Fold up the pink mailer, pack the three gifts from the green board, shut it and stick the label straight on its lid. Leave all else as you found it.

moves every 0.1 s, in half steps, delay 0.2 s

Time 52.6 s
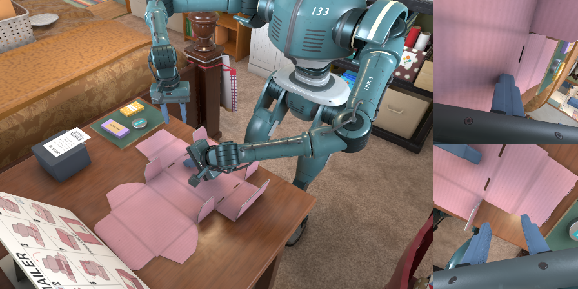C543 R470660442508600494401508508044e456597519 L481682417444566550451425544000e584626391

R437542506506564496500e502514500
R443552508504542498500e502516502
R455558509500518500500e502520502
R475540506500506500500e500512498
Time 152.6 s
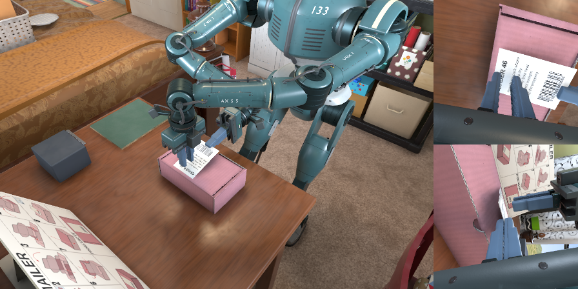C543 R498660412435518426489402487000e474622488 L484661397500600500566500575016e559605404

R500502502500500500513 L500520500
R500494500e500492494
R500492500 L500514500
R500492500
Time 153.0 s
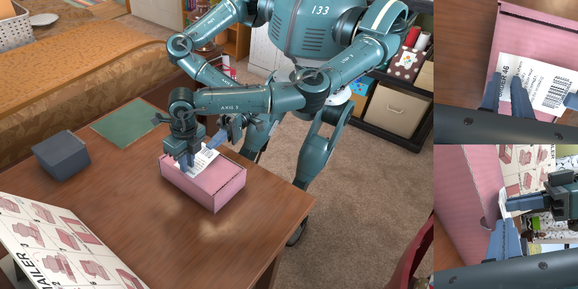C543 R498662413435517426489402487005e474623488 L484666397499600500566501575016e558607405

R500496502
R507496515
R512492531502494498500
R491480543508480495500
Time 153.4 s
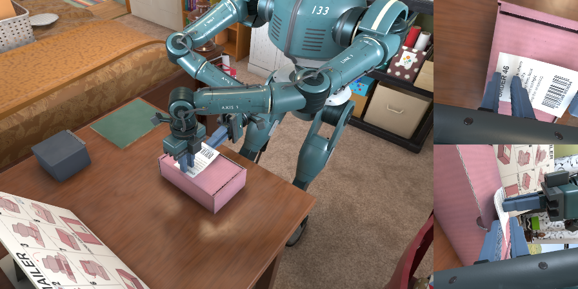C543 R499660413435517426489402487013e474622488 L484666397499600499566501575016e558608405

R460470549515468491500e425420591 L500512500
R432468551525466486500e419388628 L500500500
R414468550533470482500e437378654 L502486502
R406470549537476483500 L517482519
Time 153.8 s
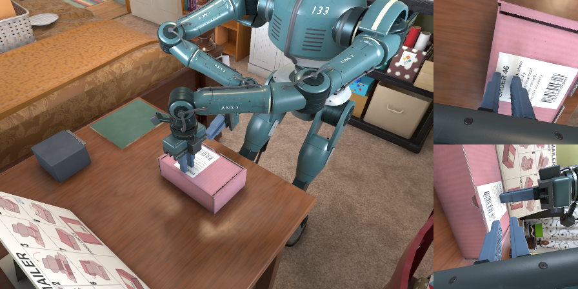C543 R496656423447524419488403479013e464613499 L484666397499600499566501575016e558608405

R408470550539478483500e491416660 L535486541e537498459
R421476542535480484500e506450633 L543492547
R433478533529482486540e513468593 L539494543
R460486521519488489540e511482549 L526510528498500502500
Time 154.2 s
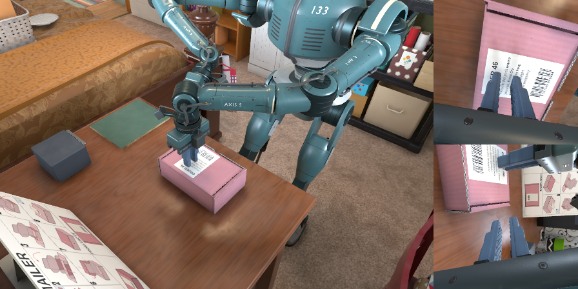C543 R477649434468552421483415451013e456590534 L488663402500600500566501575016e563607400

R487494507506496494540 L509526511494500506500
R498502500502500500535 L502530502494500506500
R500504500 L500524500496500504500
L500516500506500494500
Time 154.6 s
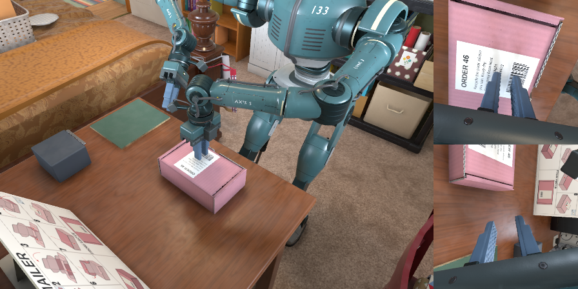C543 R467645439479564426482423439034e458586547 L493665408497600497566504575016e568609395

L500514498519500483500
L504488496515498487500
L511456491502496500540
L532434472499486508540
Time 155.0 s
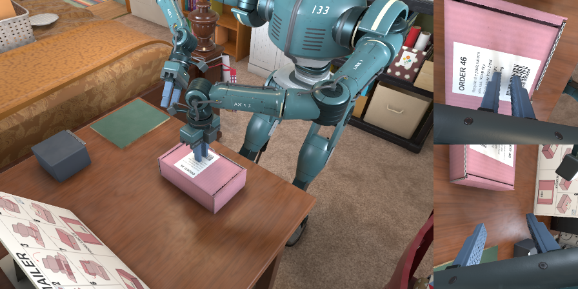C543 R468646439478564426482423438060e458586547 L493666408501600501566498575016e567610397

L560436452505476510540
L579452433511470511535e601488435
L588462426513466509500e614490442
L590462426513464509500
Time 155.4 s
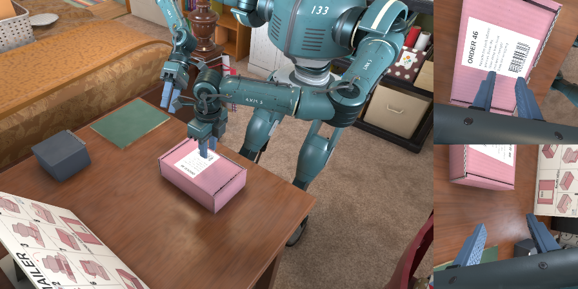C543 R467646439479564426482423438060e458586547 L500655402497600504558498582034e576606389

L592464426515462509500
R500500500 L583470434516466507500
L572472441512472507500
L545482463506482504500
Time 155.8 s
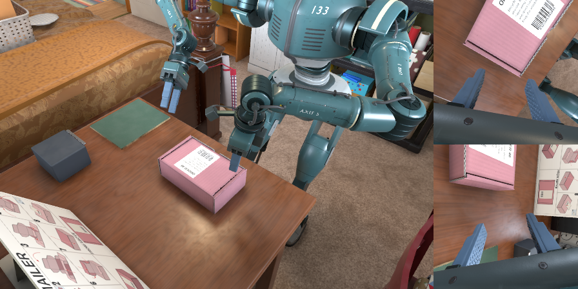C543 R467646439479564426482423438060e458586547 L520646386487598512534493594060e602605378

L515494487
L500500500
hold
hold
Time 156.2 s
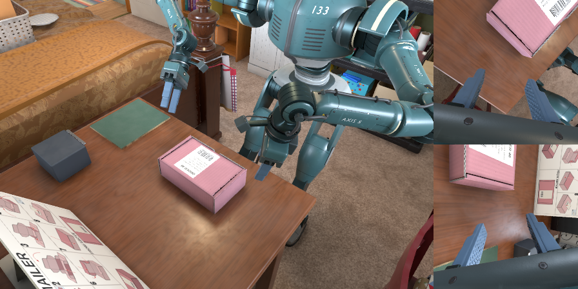C543 R468646439478564426482423438060e458586547 L531642377481597515520488597060e614605377

hold
hold
hold
hold
